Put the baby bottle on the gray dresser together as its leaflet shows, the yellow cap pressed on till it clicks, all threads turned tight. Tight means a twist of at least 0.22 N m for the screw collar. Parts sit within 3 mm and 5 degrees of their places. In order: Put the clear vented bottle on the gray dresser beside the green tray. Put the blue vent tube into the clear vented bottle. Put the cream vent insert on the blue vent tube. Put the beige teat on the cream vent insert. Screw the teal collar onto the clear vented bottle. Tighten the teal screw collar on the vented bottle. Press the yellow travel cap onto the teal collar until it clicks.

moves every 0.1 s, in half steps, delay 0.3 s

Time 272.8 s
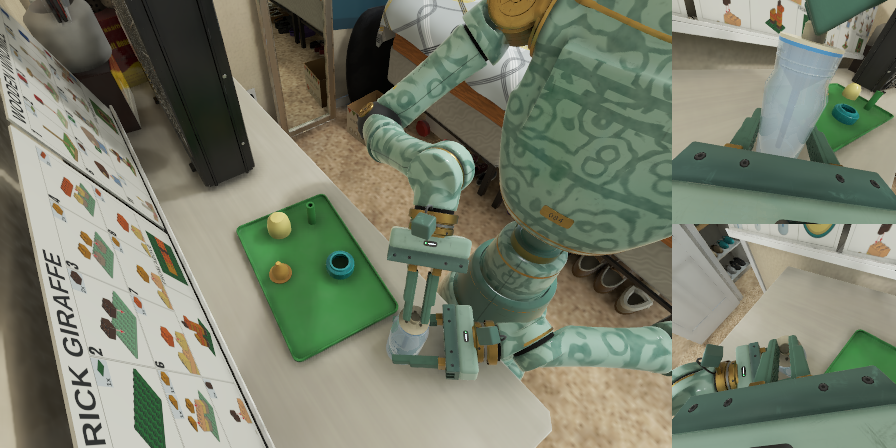C554 R530635305483564425403501523015e526630409 L528661307403520512512500599056e653644300

R500500500500500500538
hold
R501496502
R502488511500504500500
R498478523500508500500
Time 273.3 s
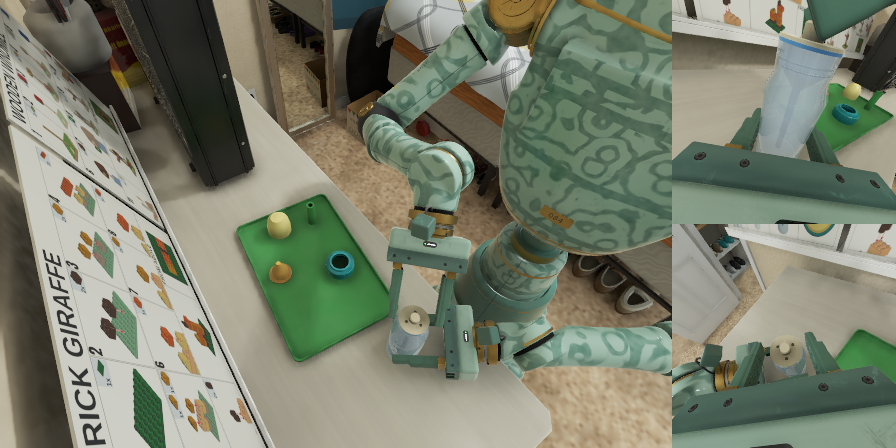C554 R530636304483565425403501523058e526630409 L528661307403520512512500599056e653644300

R478474544500516500500
R454480562502524499500
R431504567502530499500e492498559
R417528559500532500500e500506564
R410544557500534500500e506508562
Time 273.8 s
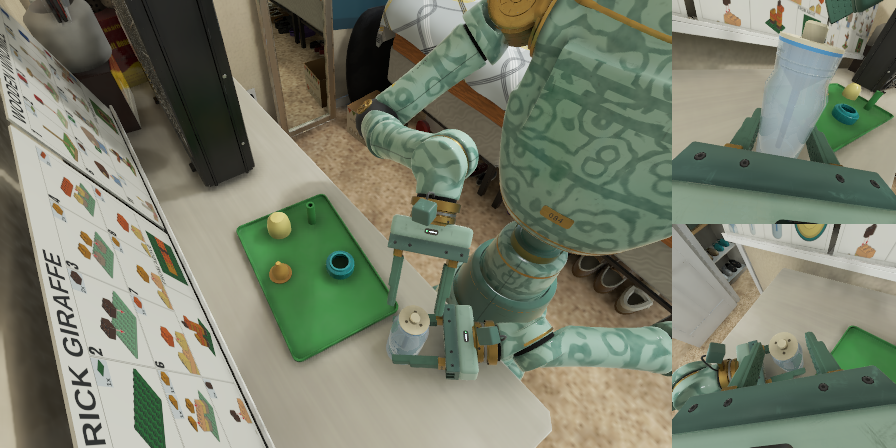C554 R529632309479564426404501529058e525629411 L528661307403520512512500599056e653644300

R408546556500536500500
R408546556500538500500
R410546557501538502500
R410546557501538502500
R412544555500534500500
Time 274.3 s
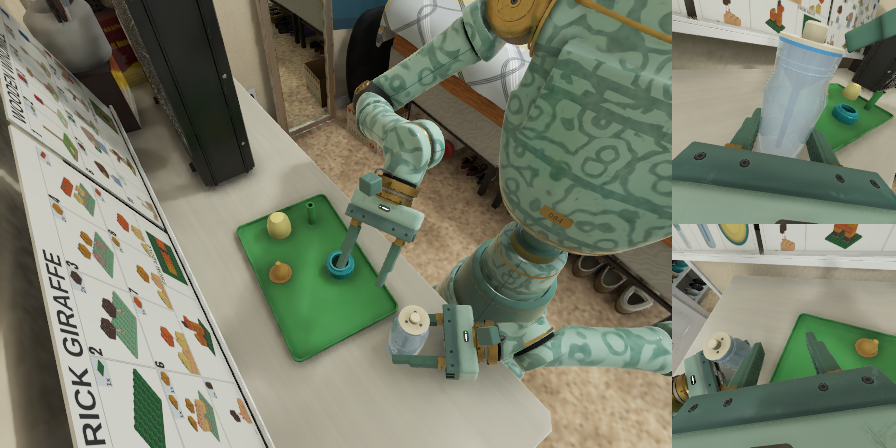C554 R508638326459565436416502555058e524629427 L528661307403520512512500599056e653644300

R415544556500532500500e508502528
R424540555500528500500e508502524
R446530541503520501500e506500517
R468516525501510502500e502498511
R484508512500506500500
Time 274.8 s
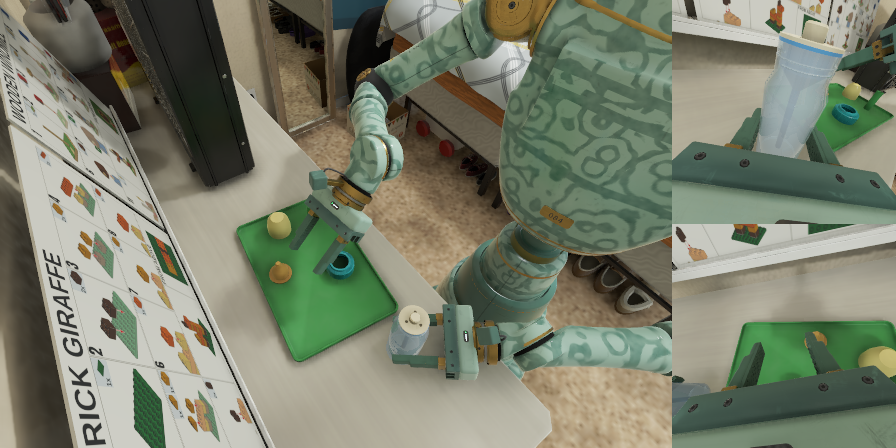C554 R485649341441564451437501578058e526629436 L528661307403520512512500599056e653644300

R490506506
hold
R498500501
hold
hold
